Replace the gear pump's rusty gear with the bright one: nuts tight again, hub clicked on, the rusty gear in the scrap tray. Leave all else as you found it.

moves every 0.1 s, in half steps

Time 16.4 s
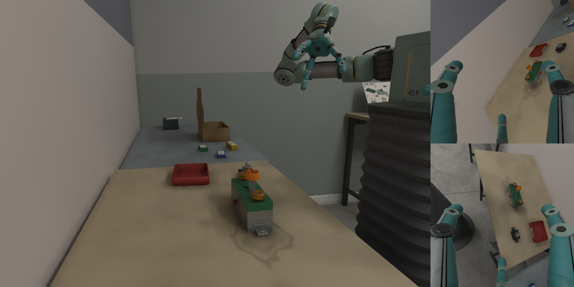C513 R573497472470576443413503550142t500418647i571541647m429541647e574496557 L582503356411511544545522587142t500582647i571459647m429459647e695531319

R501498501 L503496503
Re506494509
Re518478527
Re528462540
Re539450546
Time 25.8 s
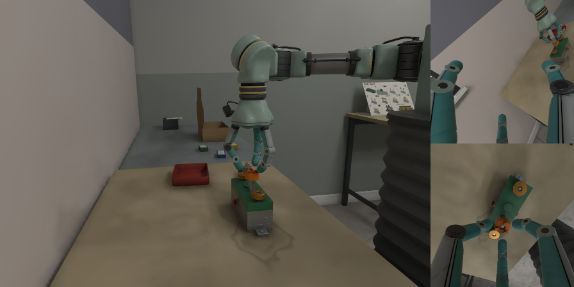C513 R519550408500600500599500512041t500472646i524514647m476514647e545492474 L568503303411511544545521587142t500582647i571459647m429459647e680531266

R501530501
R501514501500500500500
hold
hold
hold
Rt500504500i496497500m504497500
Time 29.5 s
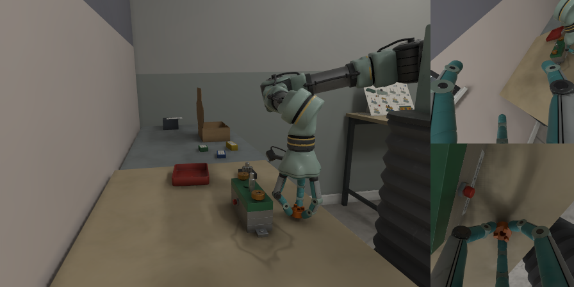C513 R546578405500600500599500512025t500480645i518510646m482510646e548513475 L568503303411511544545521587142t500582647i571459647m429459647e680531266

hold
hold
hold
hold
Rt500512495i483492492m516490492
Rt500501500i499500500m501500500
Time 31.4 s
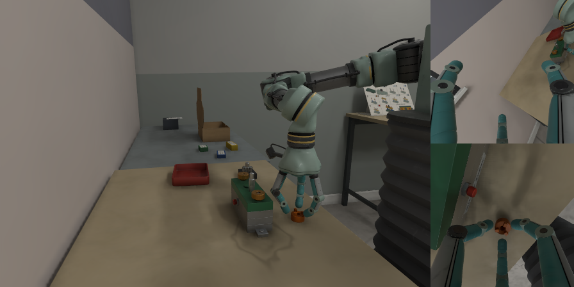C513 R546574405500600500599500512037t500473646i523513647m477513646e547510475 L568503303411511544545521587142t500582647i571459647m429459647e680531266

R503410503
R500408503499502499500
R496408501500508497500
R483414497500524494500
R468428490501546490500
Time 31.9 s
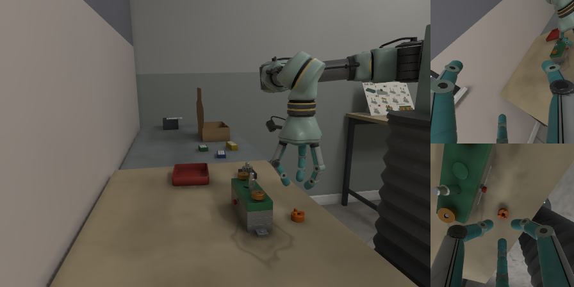C513 R545557405501600500600499508037t500473646i523513647m477513647e546499475 L568503303411511544545521587142t500582647i571459647m429459647e680531266

R449442483503568486500
R439458478504584482500
R432468477507592482500
R429474477510596482500e490504450
R431478478513594482500
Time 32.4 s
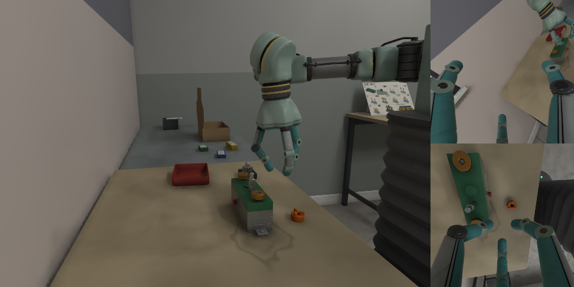C513 R534548400512599500588489455037t500473646i523513647m477513647e544496468 L568503303411511544545521587142t500582647i571459647m429459647e680531266

R431480478513594482500
R439498481514584483500
R451522484513568487500
R468550490510546490500
R482570496506526494500
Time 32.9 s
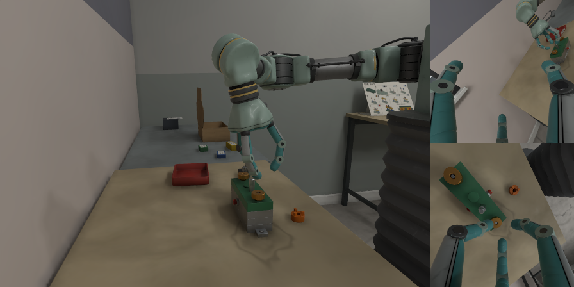C513 R522549396524597499550487415037t500473646i523513647m477513647e542498458 L568503303411511544545521587142t500582647i571459647m429459647e680531266

R492574500
R499568501500504500500
R501548504
R503526503
hold
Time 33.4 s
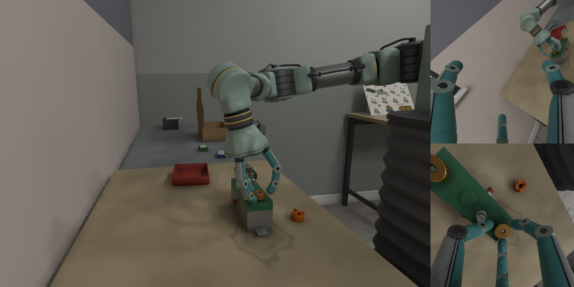C513 R521562396525597499545487412037t500473646i523513647m477513647e543506457 L568503303411511544545521587142t500582647i571459647m429459647e680531266

hold
hold
Rt500505500i495498500m505497500
hold
R501500501500498500500i495497500m505497500
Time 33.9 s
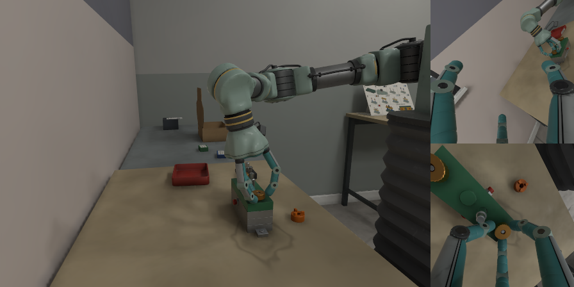C513 R521562396525597499546487412029t500478646i520512647m481511647e543506457 L568503303411511544545521587142t500582647i571459647m429459647e680531266

Rt500504500i495497500m505497500
R503500503501496501500t500504500i500500499m500500499
R503500503501496501500t500502499i495497498m504498498
R503500503500494500500t500508496i486492493m512493494
R504500501500490500500t500514493i479487488m521488489
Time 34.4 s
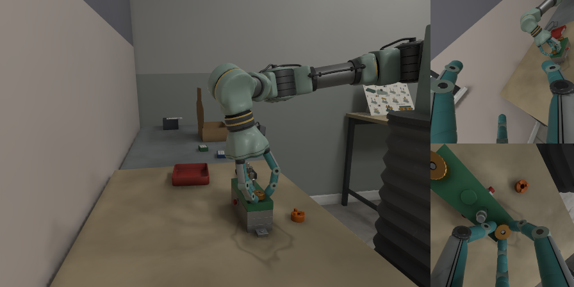C513 R521562395524597500548488413025t500480646i518511647m483510646e543506456 L568503303411511544545521587142t500582647i571459647m429459647e680531266

R501498501500478500500t500516492i477486487m523487487
R501498501500460500500t500510496i484490492m516492492
R503498500500424500500
R504498499500388500500
R504498499500362500500t500511495i483490491m517491492
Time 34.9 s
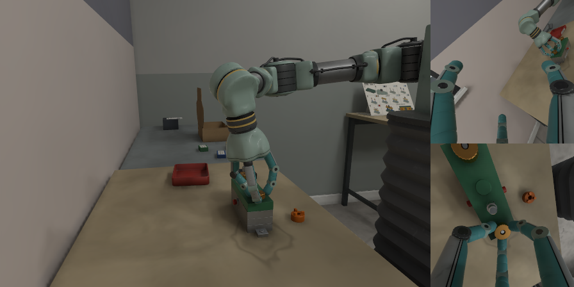C513 R521562395522597510581488442024t500480646i518510647m483509646e542502452 L568503303411511544545521587142t500582647i571459647m429459647e680531266

R504498499500350500500i484491491m516492492
R506498500499344499500e499458470
R507498501499344499500
R507498501500344500500i484490492
R506498503500344500500i483490491m517492491
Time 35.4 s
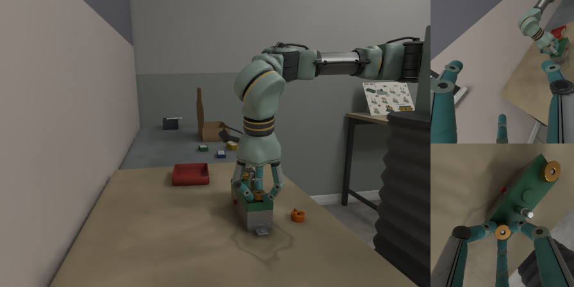C513 R521562395502597524590488543024t500480646i518510647m483510646e542492447 L568503303411511544545521587142t500582647i571459647m429459647e680532266

R507498504500344500500i484490492m516492492
R506498506500344500500i483490491m517492491e500476531
R506498506500344500500t500513494i481489490m519490490
R504500507500344500500t500515493i479487488m521489488
R503500509500344500500i479487487m522489487
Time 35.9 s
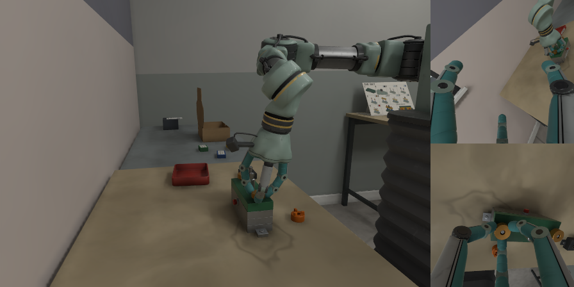C513 R522562395480597513504488599024t500480646i517510646m483509646e542486454 L568503303411511544545521587142t500582647i571459647m429459647e680531266

R503498509500346500500
R501498507500354500500
R501498507500368500500
R500498506500408500500
R501498504499448501500
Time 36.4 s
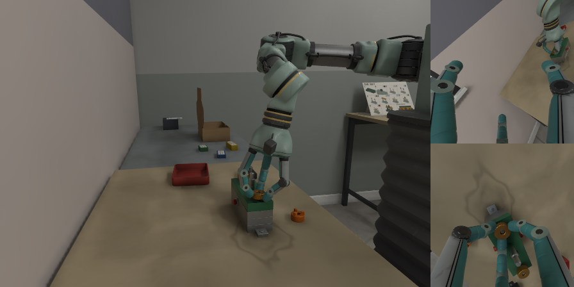C513 R522562396477597493426488566023t500480646i518510646m483509646e544483466 L568503303411511544545521587142t500582647i571459647m429459647e680531266

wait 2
Rt500511495i485491492m516493493
R501500501500500500500
hold
Rt500505498i492495497m508496497
R500500503500502500500t500499500i500499500m500499500
R500500503500510500500t500498500i501500500m499500500
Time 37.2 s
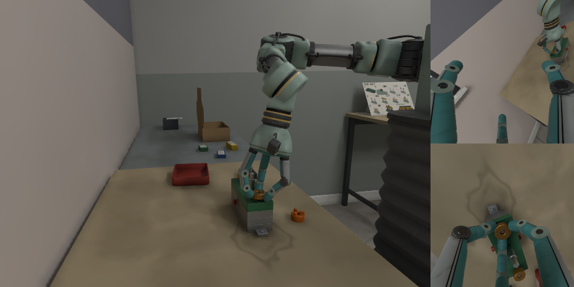C513 R522562396478597491423488562026t500479646i519510647m482510647e544483467 L568503303411511544545521587142t500582647i571459647m429459647e680531266

R501500501500522500500t500498500i502501500m498501500
R503500500500552506500t500497500i503502500m497502500
R504498499498588513500t500497500m496502500
R504496496501622521500t500497500m496502500
R504496493504642527500t500499500m496501500
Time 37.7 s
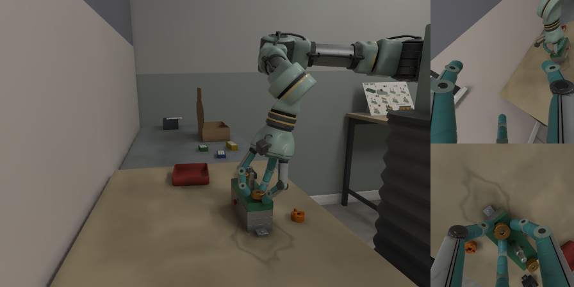C513 R522562396472596502454485587033t500475646i522512647m480512646e543483461 L568503303411511544545521587142t500582647i571459647m429459647e680531266

R501496493508652526500
R500496494508654520500t500501500m497500500
R499496496506656511500
R497496497504656504500
R494496500501656501500e505546434
